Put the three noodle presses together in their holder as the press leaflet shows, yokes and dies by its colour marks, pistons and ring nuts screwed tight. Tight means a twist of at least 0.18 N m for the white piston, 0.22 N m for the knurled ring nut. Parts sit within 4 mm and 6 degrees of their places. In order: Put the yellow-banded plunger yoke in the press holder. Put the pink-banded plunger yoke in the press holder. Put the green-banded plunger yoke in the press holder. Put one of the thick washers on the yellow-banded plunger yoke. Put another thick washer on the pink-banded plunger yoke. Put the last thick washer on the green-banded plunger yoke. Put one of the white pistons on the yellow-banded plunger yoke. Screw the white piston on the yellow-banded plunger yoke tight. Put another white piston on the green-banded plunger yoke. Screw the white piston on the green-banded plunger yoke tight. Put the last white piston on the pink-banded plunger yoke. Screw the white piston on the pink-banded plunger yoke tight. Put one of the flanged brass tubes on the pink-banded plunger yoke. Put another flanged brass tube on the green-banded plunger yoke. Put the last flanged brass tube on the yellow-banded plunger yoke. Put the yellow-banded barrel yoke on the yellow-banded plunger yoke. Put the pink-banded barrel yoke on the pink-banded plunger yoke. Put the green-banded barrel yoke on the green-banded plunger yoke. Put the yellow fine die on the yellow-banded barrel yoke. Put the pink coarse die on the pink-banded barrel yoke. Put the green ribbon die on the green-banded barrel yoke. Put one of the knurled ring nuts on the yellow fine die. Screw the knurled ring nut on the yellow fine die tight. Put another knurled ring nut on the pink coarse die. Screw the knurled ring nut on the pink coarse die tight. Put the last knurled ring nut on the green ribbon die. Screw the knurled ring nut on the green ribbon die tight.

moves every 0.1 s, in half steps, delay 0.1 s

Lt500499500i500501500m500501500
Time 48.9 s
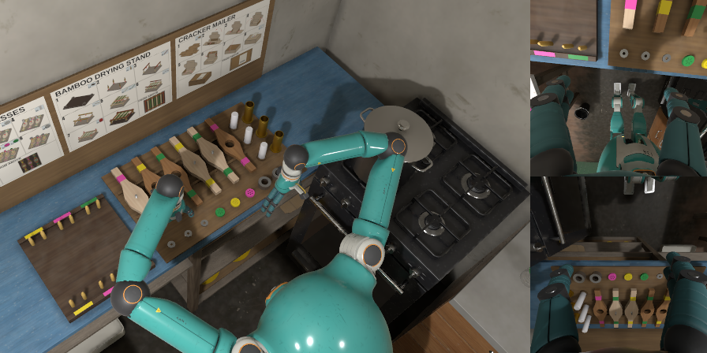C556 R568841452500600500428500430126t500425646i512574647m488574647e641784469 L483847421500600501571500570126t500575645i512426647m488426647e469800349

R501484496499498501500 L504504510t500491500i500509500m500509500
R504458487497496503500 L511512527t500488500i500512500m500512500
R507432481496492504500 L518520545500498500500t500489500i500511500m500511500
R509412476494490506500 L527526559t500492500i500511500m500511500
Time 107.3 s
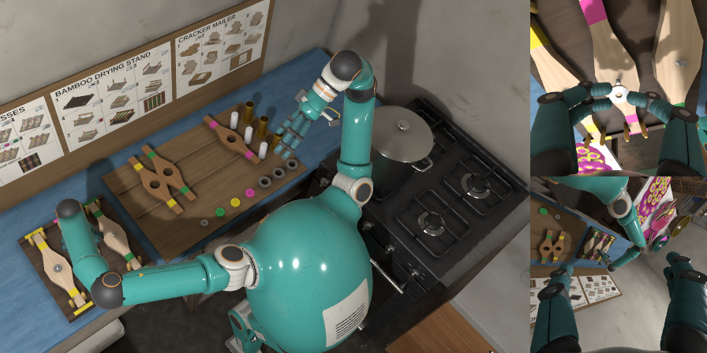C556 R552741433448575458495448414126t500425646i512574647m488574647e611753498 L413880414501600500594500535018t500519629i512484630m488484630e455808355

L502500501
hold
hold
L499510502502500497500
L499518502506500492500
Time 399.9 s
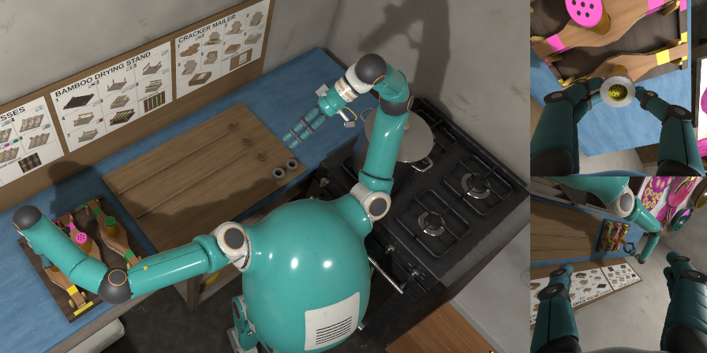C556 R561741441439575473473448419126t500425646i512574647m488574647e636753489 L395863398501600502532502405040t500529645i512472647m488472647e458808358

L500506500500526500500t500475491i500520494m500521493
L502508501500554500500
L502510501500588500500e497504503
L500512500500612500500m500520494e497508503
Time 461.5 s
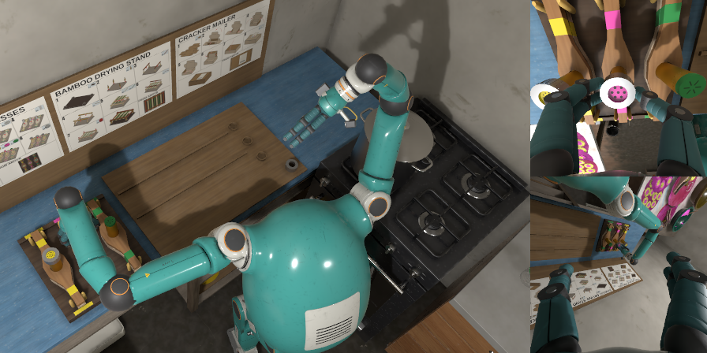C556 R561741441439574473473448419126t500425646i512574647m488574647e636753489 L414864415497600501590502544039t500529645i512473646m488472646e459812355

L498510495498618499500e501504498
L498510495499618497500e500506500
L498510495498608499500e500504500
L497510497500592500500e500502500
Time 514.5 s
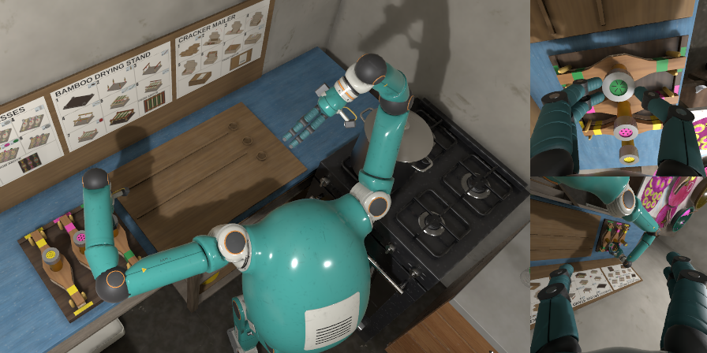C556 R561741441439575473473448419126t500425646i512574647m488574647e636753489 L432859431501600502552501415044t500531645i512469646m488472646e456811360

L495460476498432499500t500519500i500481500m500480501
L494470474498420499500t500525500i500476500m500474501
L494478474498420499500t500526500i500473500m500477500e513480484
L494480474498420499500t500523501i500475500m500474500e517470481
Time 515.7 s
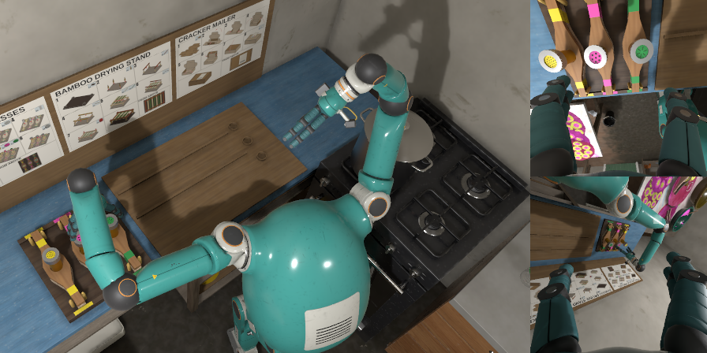C556 R561741441439574473473448419126t500425646i512574647m488574647e636753488 L429840415500600501582499557126t500575646i512426647m488426646e463803353

hold
hold
hold
hold
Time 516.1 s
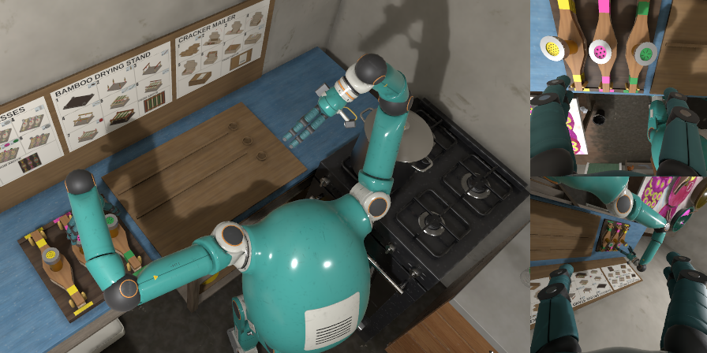C556 R561741441439575473473448419126t500425646i512574647m488574647e636753489 L428839414500600501575499566126t500575646i512426647m488426646e464802352

hold
hold
hold
hold
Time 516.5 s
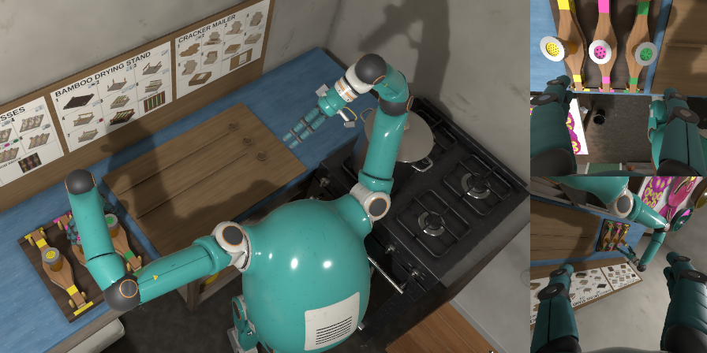C556 R561741441439575473473448419126t500425646i512574647m488574647e636753489 L428839414500600501576499565126t500575646i512426647m488426646e464802352

hold
hold
hold
hold
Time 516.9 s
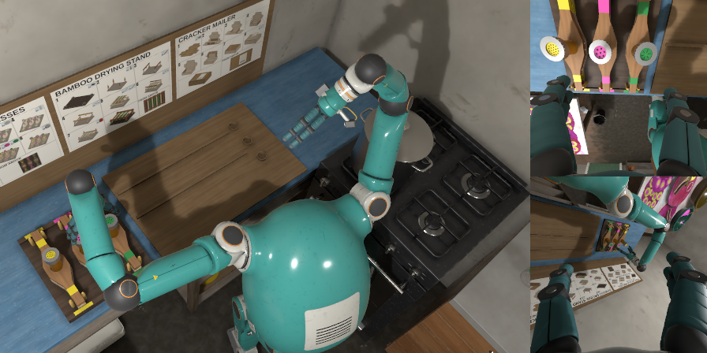C556 R561741441439575473473448419126t500425646i512574647m488574647e636753489 L428839414500600501576499565126t500575646i512426647m488426646e464802352

done
